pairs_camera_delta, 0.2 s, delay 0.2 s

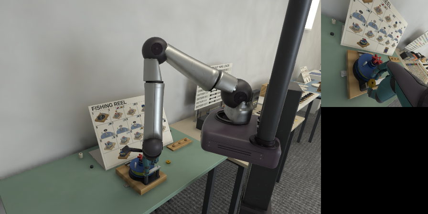R -63 290 992, -6 92 40, -6 -40 92, 31, tips 15 23 124, 24 69 125, 6 69 125, -10 40 62, -22 40 55. Base. Camera 732, 6 -93 -35

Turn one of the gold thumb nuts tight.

position x=-1 y=-1 z=-1 rotation rx=+3.1 ry=-49.2 rz=-18.4 grip=-1 thumb thumb_x=+0 thumb_y=+1 thumb_z=+0 index index_x=+0 index_y=+0 index_z=+0 middle middle_x=+0 middle_y=+0 middle_z=+0 ring ring_x=+0 ring_y=+0 ring_z=+3 little little_x=+1 little_y=-1 little_z=+5 | base forward=+0 left=+0 turn_left=+0.0
